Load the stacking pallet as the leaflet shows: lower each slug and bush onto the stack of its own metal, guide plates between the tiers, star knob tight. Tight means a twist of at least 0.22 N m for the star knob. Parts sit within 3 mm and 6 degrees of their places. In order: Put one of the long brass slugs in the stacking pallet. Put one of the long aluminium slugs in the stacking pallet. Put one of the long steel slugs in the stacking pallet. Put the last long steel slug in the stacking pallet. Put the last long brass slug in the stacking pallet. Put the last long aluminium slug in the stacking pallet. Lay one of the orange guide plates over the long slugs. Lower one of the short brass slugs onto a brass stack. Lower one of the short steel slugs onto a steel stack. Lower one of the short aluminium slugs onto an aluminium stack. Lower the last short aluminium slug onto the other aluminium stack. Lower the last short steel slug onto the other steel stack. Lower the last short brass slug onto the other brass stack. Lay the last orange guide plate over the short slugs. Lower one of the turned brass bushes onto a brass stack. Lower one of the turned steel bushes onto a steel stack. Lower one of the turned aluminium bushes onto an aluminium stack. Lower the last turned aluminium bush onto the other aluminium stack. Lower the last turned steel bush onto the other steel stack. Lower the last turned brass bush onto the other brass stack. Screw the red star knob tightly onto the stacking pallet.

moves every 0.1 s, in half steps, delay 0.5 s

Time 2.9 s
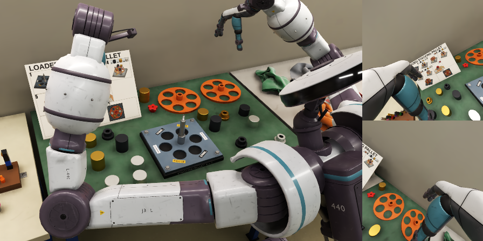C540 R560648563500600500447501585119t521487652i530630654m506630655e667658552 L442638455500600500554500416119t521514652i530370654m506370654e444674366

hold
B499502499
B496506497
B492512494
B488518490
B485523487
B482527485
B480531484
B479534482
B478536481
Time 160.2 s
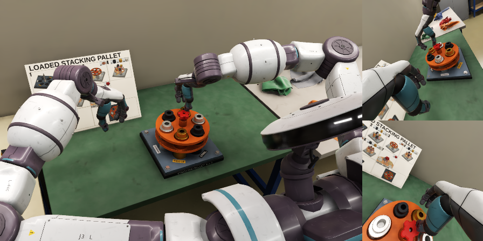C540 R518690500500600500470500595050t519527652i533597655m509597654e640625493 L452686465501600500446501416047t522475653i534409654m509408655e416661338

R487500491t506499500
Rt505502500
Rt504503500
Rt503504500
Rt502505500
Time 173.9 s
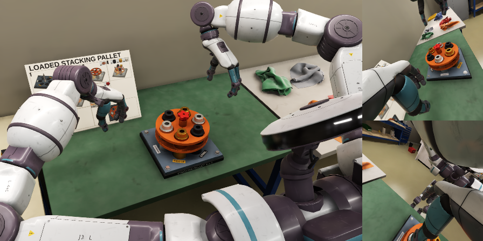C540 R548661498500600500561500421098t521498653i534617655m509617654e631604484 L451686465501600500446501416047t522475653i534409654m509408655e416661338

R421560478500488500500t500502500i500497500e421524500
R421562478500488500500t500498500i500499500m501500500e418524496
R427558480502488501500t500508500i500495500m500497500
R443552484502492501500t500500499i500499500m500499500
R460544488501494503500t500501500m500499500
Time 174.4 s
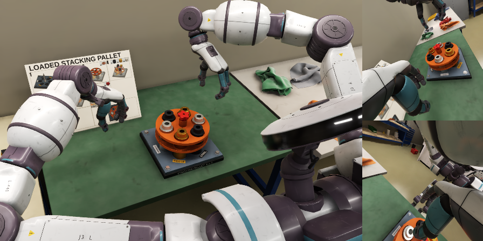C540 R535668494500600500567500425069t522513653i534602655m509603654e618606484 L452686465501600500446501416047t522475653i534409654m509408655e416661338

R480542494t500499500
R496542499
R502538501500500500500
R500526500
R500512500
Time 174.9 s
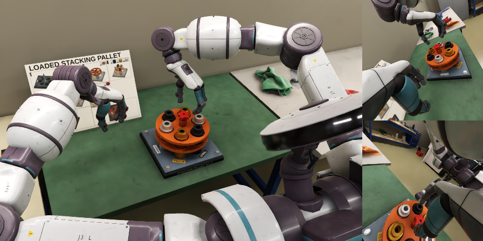C540 R518683489501600500573499432064t521515653i534599655m509600654e600614483 L451686465501600500446501416047t522475653i534409654m509408655e416661338

R500504500
hold
hold
Rt500502500i500498500m500498500
R498498499t500505500i500495500m500495500
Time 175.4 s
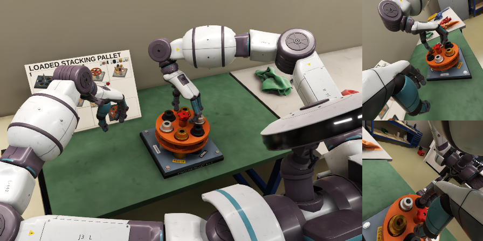C540 R517691489500600500573499432065t522515653i534600655m509601654e599618485 L452686465501600500446501416047t522475653i534409654m509408655e416661338

Rt500509500i500491500m500492500
R497498501t500511500i500489500m500490500
Rt500511500i500489500m500489500
Rt500510500i500489500m500489500
Rt500510500i500489500m500501500
Rt500510500i500494500
Rt500498499i500494499
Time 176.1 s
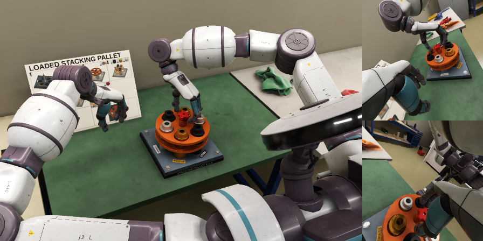C540 R517691489500600500573500432052t522521653i534593655m509594654e599618485 L451686465501600500446501416047t522475653i534409654m509408655e416661338

R500500500t501511497i499494498m499490498
Rt502523493i498487496m499483496
R500500500500496500500t503534488i497483494m499481494
R500500500500494500500t503528492i498487496m500486496
R500500500500492500500t503525493i498488496m500488496
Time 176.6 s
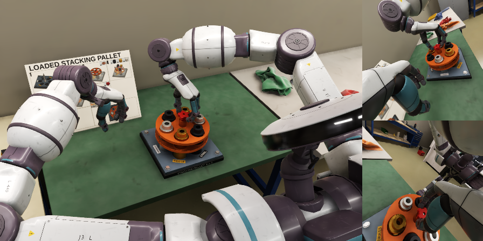C540 R517690489500600500573500432033t521532654i534580655m509591655e599618485 L451686465501600500446501416047t522475653i534409654m509408655e416661338

R500500500500490500500t503526492i498487496m500487496e496492495
R500500500500490500500t503530490i498485495m500485495
R500500500500490500500t502533488i498484494m500484494
R499500502500490500500t502533489
R501500503502490501500t501532489i498483494
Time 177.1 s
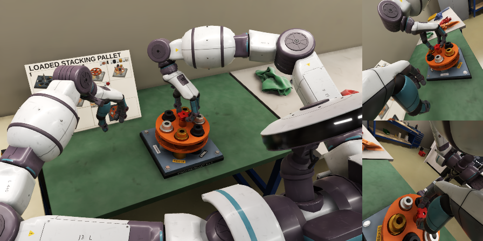C540 R517690489500600500575499434030t522533653i533579655m509587654e599618485 L451686465501600500446501416047t522475653i534409654m509408655e416661338

R502498501502490501500
R501498503500490500500
R501500503500492500500
hold
R502498504500496500500
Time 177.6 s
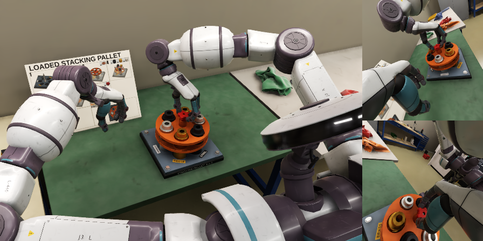C540 R517690489500600499581499441029t524534653i533580655m508587654e597617484 L451686465501600500446501416047t522475653i534409654m509408655e416661338

R502498504500494500500
hold
R500500500500500500500t499531489m500486495
hold
hold
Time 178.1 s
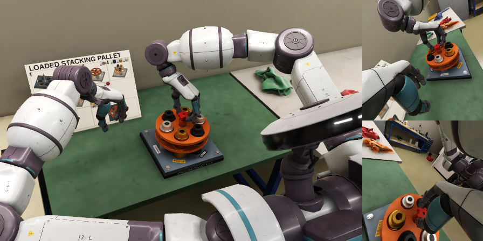C540 R517690489500600500584500446028t523534653i534579655m508586654e597617484 L451686465501600500446501416047t522475653i534409654m509408655e416661338

hold
hold
Rt498526492i498485495m500488496
R502498501t499511497i499494498m500495498
Rt500499500i500501500m500501500
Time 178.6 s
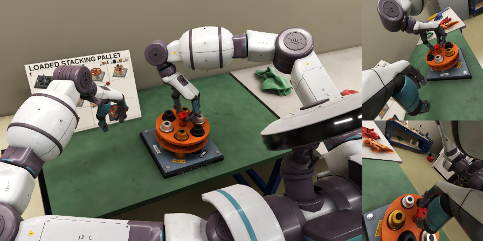C540 R517691489500600499584500446028t524534653i534579655m508585654e597617484 L451686465501600500446501416047t522475653i534409654m509408655e416661338

R500496500
Rm500501500
R502494501t500500499i500501500
R502486501t500499500i500502500m500502500
R502478501t500494500i500507500m501506500
R506470502500496500500t499490500i500512500m501510500
R516462506500490500500t498489500i500513500m501511500
R532454509500482500500t498489500i499512500m500511500e528468494
R548452515500474500500t499489500i499511500m500511500e536448486
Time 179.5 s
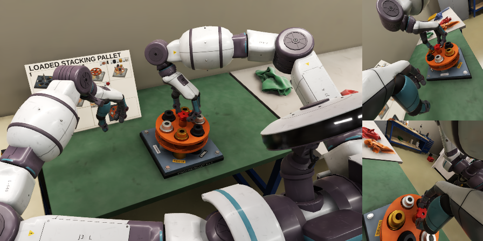C540 R517690489500600499585500447033t523531653i534582655m508588654e597616484 L451686465501600500446501416047t522475653i534409654m509408655e416661338

R560448518503468499500t499489500i500511500m500511500e549432477
R564446519503464499500t500489500i500511500m500511500e552428472
R566446520501464498500t500489500i500511500m500511500e556430470
R566448520499464497500t500488500i500511500m500511500e558438471
R562454519499466497500i500508500e559452477
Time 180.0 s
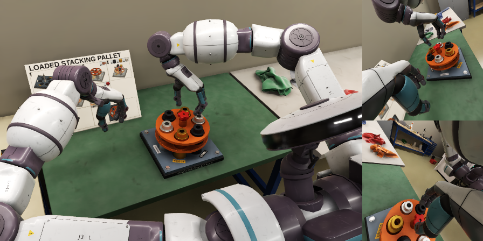C540 R520681490500600499588500453058t522520653i534596655m509600654e601612483 L451686465501600500446501416047t522475653i534409654m509408655e416661338

R555460518501468498500m500503500e557462480
R543472514500476500500m500499500e548474486
R531484508500484500500m500498500
R516498506501490498500m500498500
R505508503
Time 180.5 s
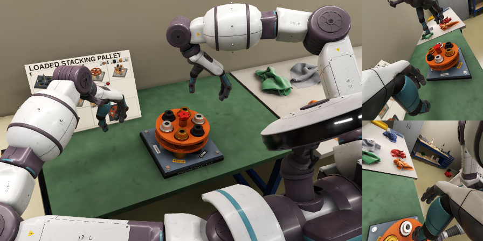C540 R537667495500600500599500484092t521503653i534614655m509618655e616594476 L451686465501600500446501416047t522475653i534409654m509408655e416661337

hold
hold
hold
hold
hold
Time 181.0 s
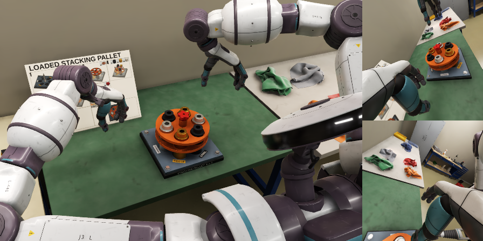C540 R548661498500600500600500505101t521498653i534618655m509619654e627589473 L452686465501600500446501416047t522475653i534409654m509408655e416661337

hold
hold
hold
hold
hold
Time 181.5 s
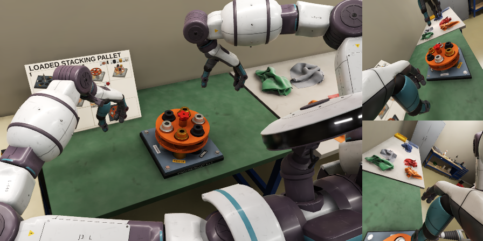C540 R548661498500600500600500504100t521498653i534618655m509619654e627589473 L452686465501600500446501416047t522475653i534409654m509408655e416661338

hold
hold
hold
hold
hold
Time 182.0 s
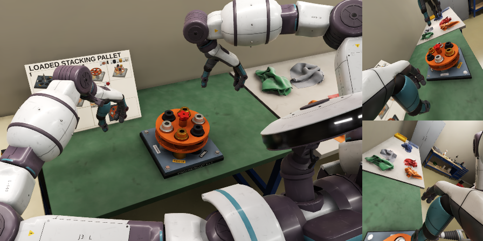C540 R548661498500600500600500504100t521498653i534618655m509619654e627589473 L451686465501600500446501416047t522475653i534409654m509408655e416661338

hold
hold
hold
hold
hold
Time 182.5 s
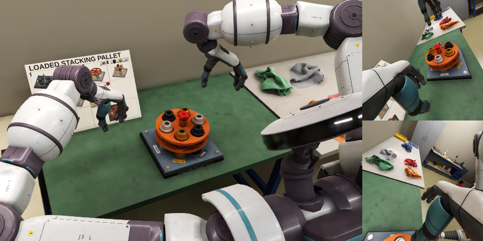C540 R548661498500600500600500504100t521498653i534618655m509619654e627589473 L451686465501600500446501416047t522475653i534409654m509408655e416661338

done
